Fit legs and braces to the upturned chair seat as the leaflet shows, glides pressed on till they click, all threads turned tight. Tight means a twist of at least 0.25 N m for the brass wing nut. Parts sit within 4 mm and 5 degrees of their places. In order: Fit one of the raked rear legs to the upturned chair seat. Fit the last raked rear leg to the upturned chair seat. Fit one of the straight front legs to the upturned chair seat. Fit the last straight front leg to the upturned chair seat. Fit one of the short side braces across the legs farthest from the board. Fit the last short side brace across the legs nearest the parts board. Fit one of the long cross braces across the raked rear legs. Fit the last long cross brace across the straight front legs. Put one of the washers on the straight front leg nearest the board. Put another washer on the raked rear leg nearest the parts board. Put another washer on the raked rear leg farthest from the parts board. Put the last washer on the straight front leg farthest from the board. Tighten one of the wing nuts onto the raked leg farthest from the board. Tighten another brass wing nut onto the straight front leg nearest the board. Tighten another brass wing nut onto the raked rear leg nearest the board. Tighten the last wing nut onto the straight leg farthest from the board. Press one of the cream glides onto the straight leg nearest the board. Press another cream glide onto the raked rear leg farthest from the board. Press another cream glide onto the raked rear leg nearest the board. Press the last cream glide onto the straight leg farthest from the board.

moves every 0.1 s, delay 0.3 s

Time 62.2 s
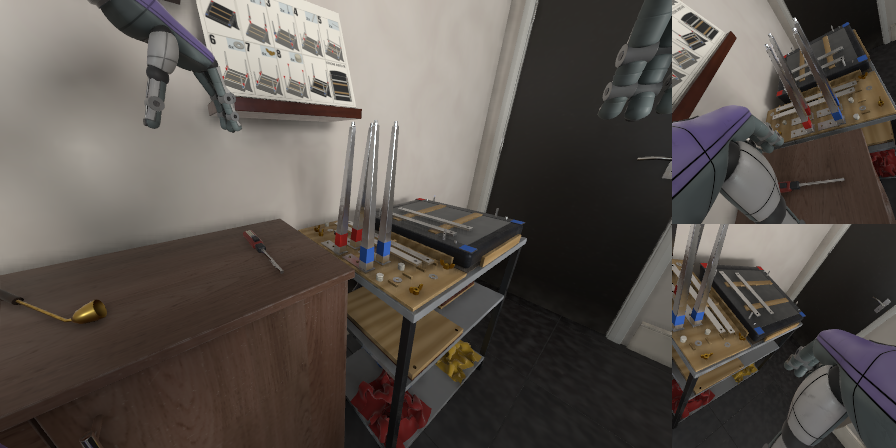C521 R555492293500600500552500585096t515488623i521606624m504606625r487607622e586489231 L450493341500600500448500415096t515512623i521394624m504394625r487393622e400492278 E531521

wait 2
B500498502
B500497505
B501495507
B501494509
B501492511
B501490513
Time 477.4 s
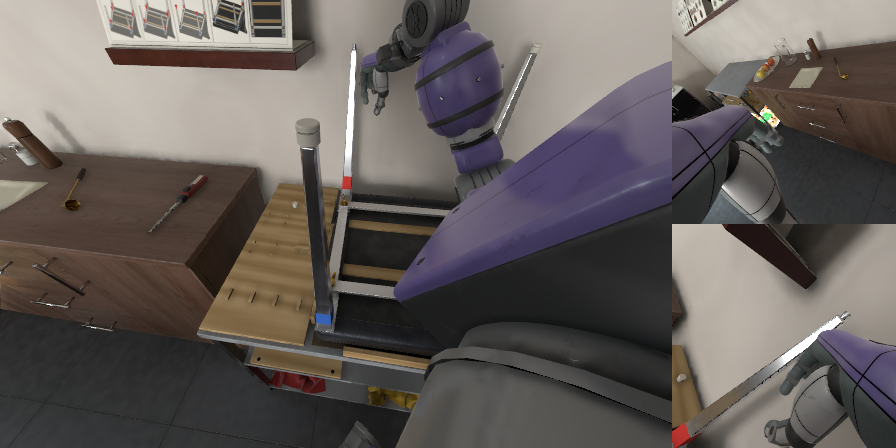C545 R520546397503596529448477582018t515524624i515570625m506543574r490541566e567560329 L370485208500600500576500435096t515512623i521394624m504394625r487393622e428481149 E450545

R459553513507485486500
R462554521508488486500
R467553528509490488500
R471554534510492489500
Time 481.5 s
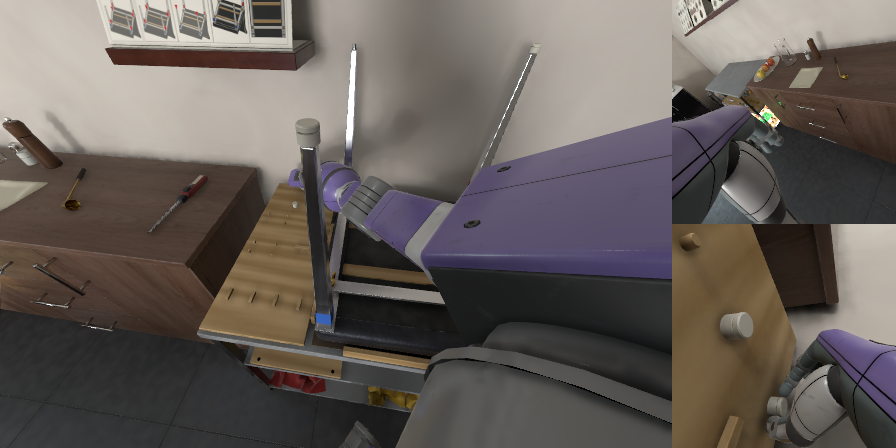C545 R473627428524574562407500536012t515528624i516567625m506543574r490541566e518568329 L370485208500600500576500435096t515512623i521394624m504394625r487393622e428482149 E450545

Rt500501500i500498500
Rt500504499i500497499m500500499r500500499
Rt501509497i501492497m500500497r500500497
Rt501512496i502488496
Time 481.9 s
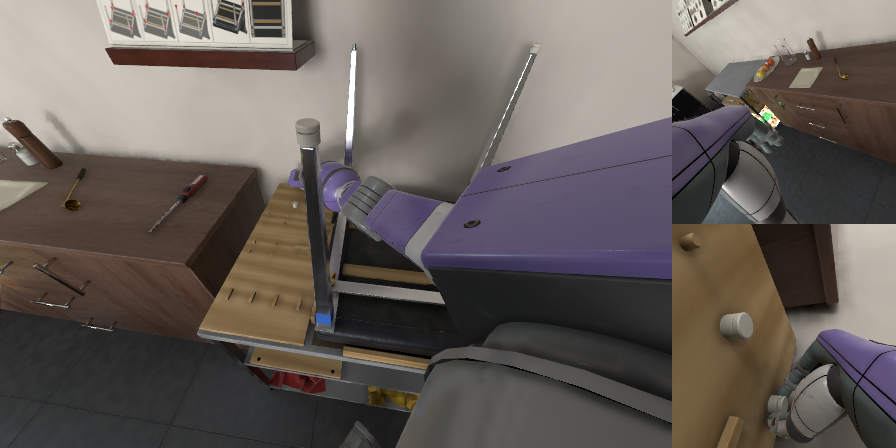C545 R473627428524574562407500536007t515531624i516563625m506543574r490541566e518568329 L370485208500600500576500435096t515512623i521394624m504394625r487393622e428482149 E450545

Rm500500497r500500497
Rt501511497m500500497r500500497
Rm500500497
Rm500500497r500500497
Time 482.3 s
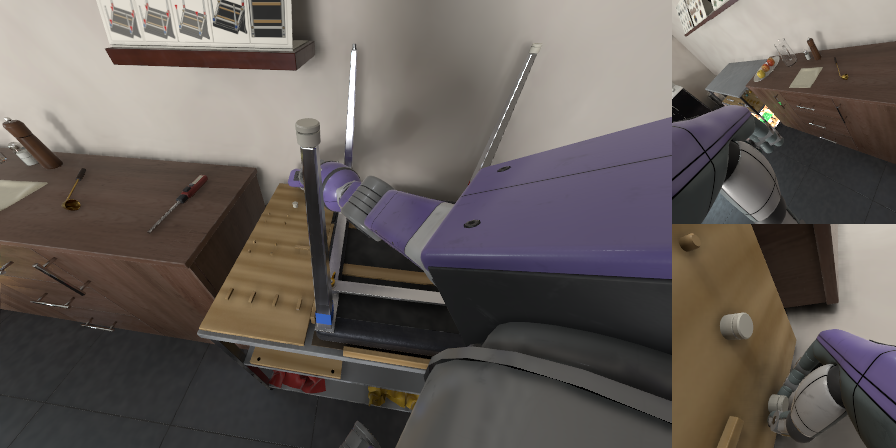C545 R473627428524574562407500536004t515533624i516562625m506543572r490541564e518568329 L370485208500600500576500435096t515512623i521394624m504394625r487393622e428482149 E450545

hold
Rm500500497r500501497
hold
Rm500500497r500501498
R500496500
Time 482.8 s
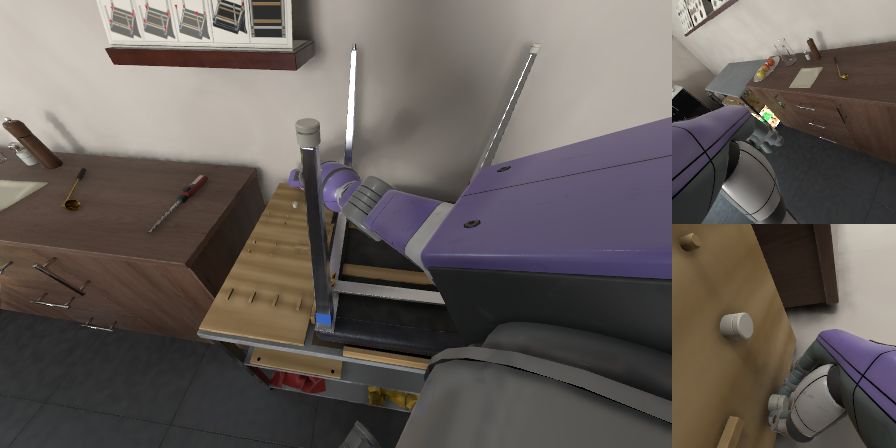C545 R473627428524574562407500536004t516534624i516562625m506543567r490541559e518568329 L370485208500600500576500435096t515512623i521394624m504394625r487393622e428482149 E450545

R500489499
R503479498m500501499r500501499
R505468495500499500500
R510458492
R516450487499499500500
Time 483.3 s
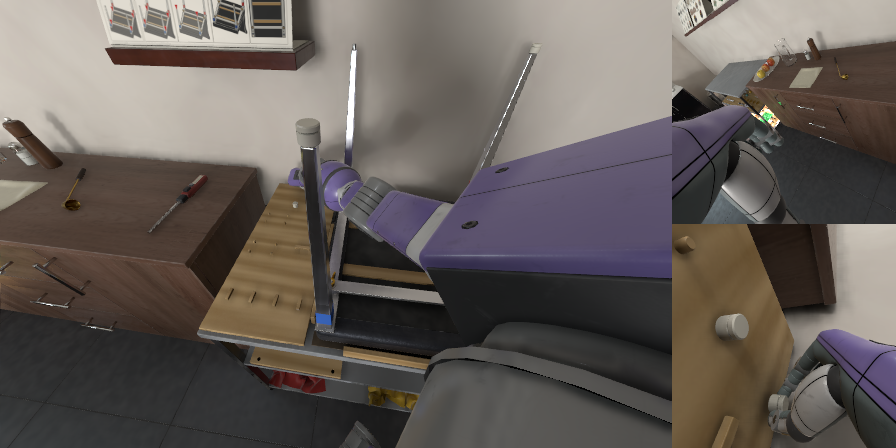C545 R473625428524574562407500536004t516534624i516562625m507544564r490542557e520569329 L370485208500600500576500435096t515512623i521394624m504394625r487393622e428482149 E450545

R521443483497498501500
R524440479496498501500
R525439479496498501500
R526440479496498501500
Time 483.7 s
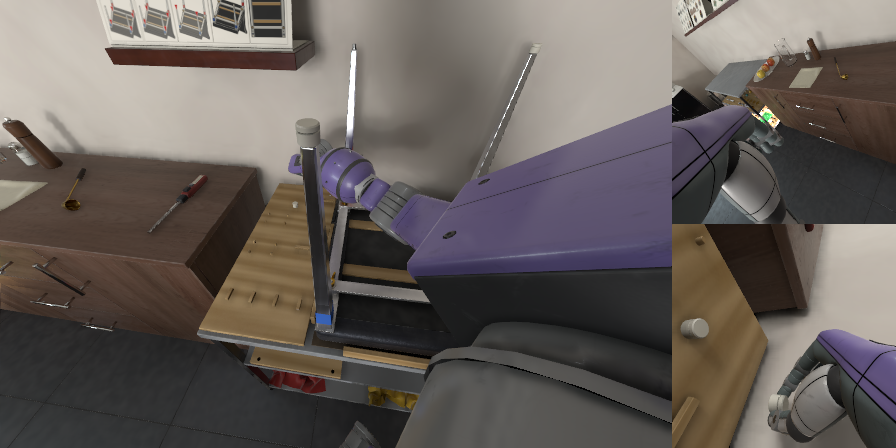C545 R477609425524574562406500535004t516534624i516562625m507544563r490543556e534571330 L370485208500600500576499435096t515512623i521394624m504394625r487393622e428482149 E450545

R527439480495497501500
R527439480495497501500
R526440481495497501500
R526439483495497501500
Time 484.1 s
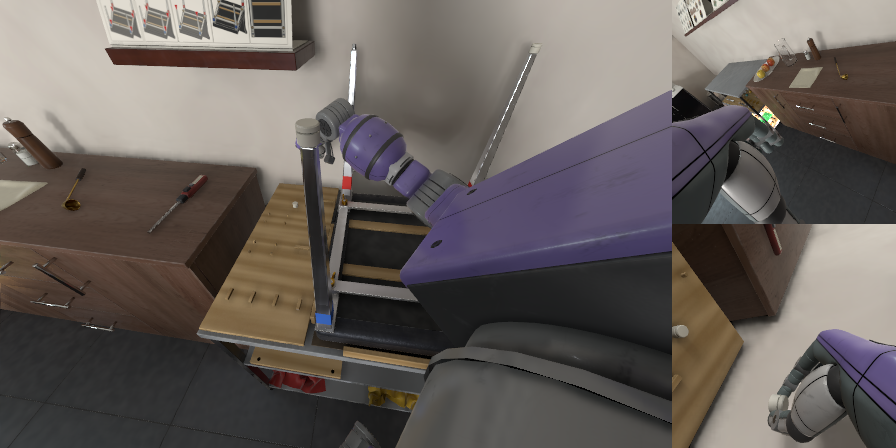C545 R487584416521577560405500533004t516534624i516562625m507544563r490543556e551565332 L370485208500600500576499435096t515512623i521394624m504394625r487393622e428482149 E450545

R526438485496497501500
R527436487498496500500
R525437491499495500500
R524436496500495500500
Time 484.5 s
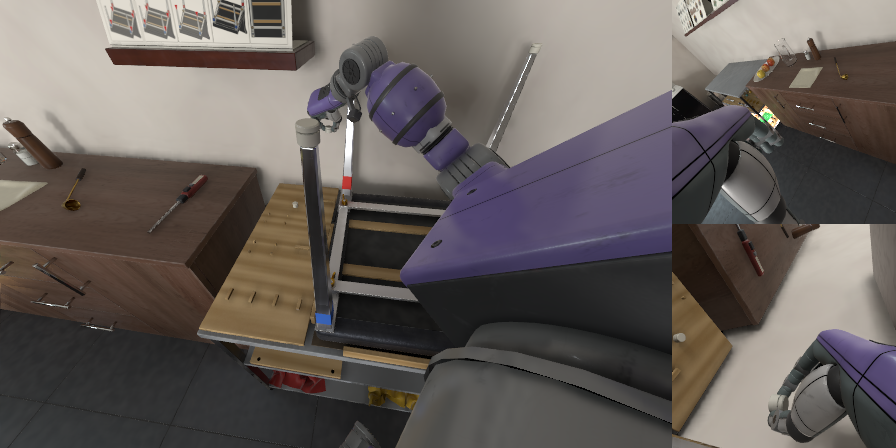C545 R498559407517581556404501528004t516534624i516562625m507544563r490543556e562553333 L370485208500600500576500435096t515512623i521394624m504394625r487393622e428482149 E450545

R522438502502495500500
R519444509504495500500
R514453517505495499500
R508463523506496499500
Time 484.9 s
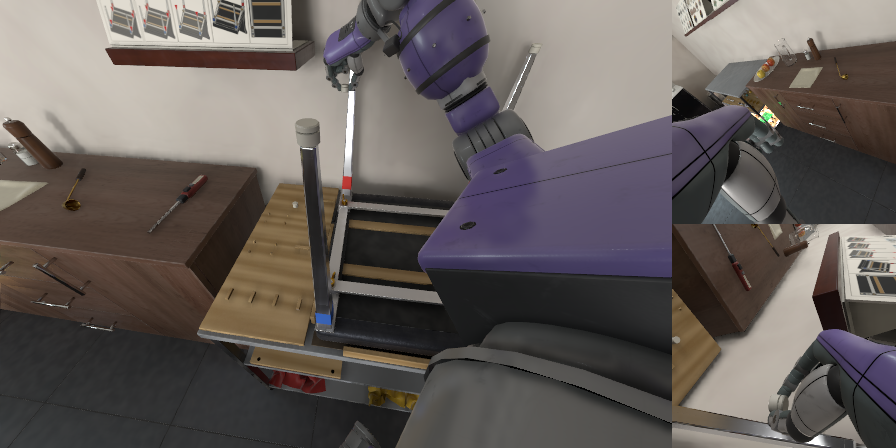C545 R508532403513582556402501522004t516534624i516562625m507545563r490543556e563541336 L370485208500600500576500435096t515512623i521394624m504394625r487393622e428482149 E450545

R504474527506496499500
R501486529506497499500
R500497526504498500500
R499505519
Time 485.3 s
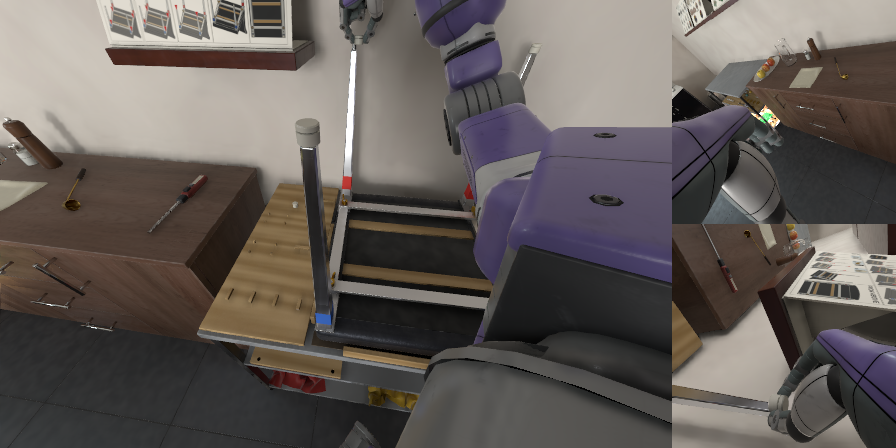C545 R514512410510578562401500515004t516534624i516562625m507545563r490543556e554530340 L370485208500600500576500435096t515512623i521394624m504394625r487393622e428482149 E450545

R499507511502500500500
R499504505
R500501501
hold
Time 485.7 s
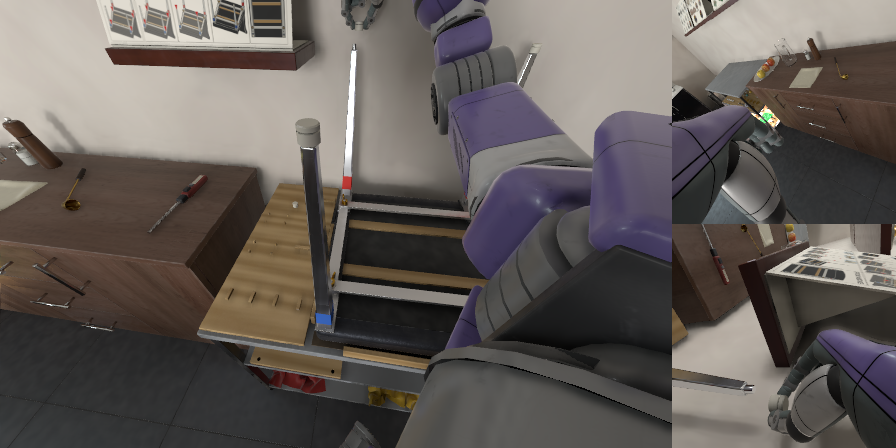C545 R515509420507575565401500511004t516534624i516562625m507545563r490543556e548524340 L370485208500600500576500435096t515512623i521394624m504394625r487393622e428482149 E450545

hold
R498502497
R496504493
R495505490
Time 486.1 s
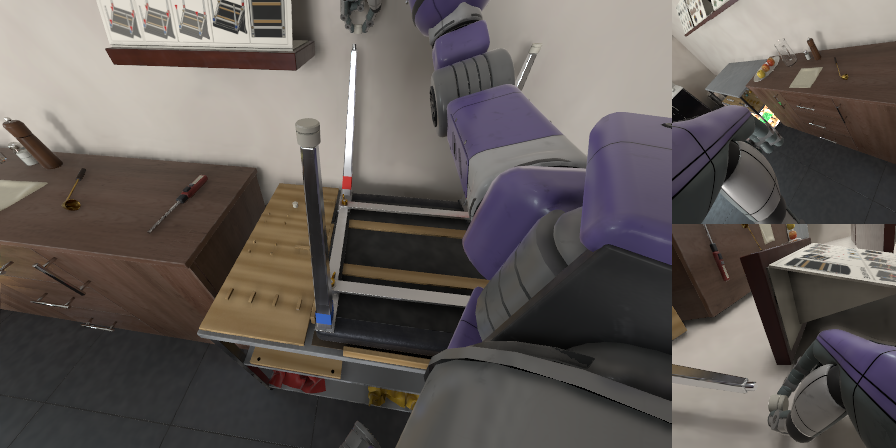C545 R514510421508574567401500511004t516534624i516562625m507545563r490543556e548524341 L370485208500600500576500435096t515512623i521394624m504394625r487393622e428482149 E450545

R495506490
R497506494
R499505498
hold
